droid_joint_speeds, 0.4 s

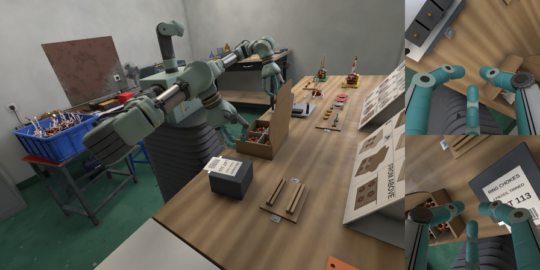R joints 96 59 -73 128 -120 107 12, 437 -225 151, 29 22 -93, -85 -38 -36, 24, tips 0 -21 146, 16 9 145, -19 10 146. L joints 124 69 -109 125 -106 89 4, 438 283 153, 29 -20 -94, 85 -39 35, 25, tips 0 20 147, 18 -10 146, -18 -10 147. Torso joints 258. Base. Camera 681 -719 472, -54 71 -46, 83 53 -16

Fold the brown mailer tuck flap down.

[-0.02, 0.02, -0.01, -0.04, 0.01, -0.03, -0.04, 0.83, 0.000, 0.000, 0.000, 0.000, 0.000, 0.000, 0.000, 0.000, 0.000, -0.02, -0.05, 0.00, -0.03, 0.00, -0.01, 0.02, 0.82, 0.000, 0.000, 0.000, 0.000, 0.000, 0.000, 0.000, 0.000, 0.000, 0.000, -0.095, 0.189, -0.379]
